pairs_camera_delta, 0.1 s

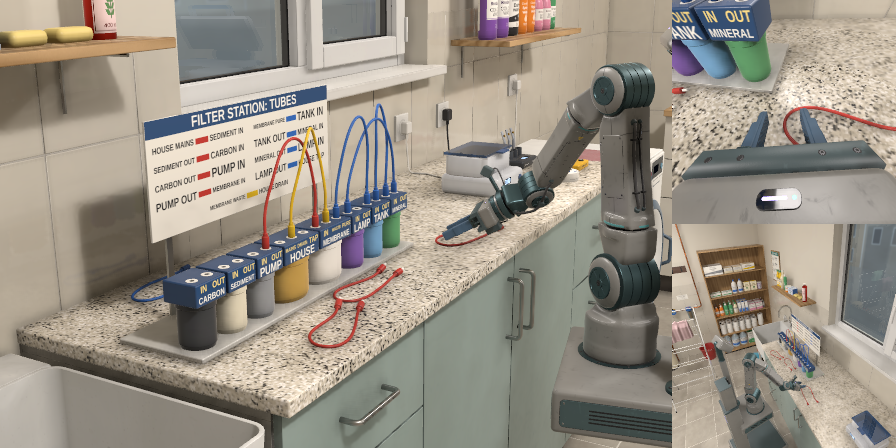R 270 17 2142, -82 43 39, 30 -26 92, 45. Base. Camera 1523, -2 -96 -26

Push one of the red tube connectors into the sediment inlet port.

position x=+9 y=-31 z=-11 rotation rx=+0.0 ry=+0.0 rz=+0.0 grip=+3 | base forward=+0 left=+0 turn_left=+0.0
